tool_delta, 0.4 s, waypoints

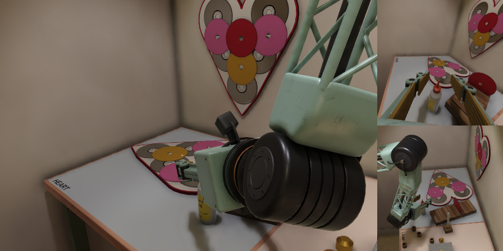R 18 278 559, -24 37 90, 96 -5 28, 74. Camera 411, -2 32 95, 100 6 0

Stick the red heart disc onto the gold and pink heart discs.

R553533500518485488446
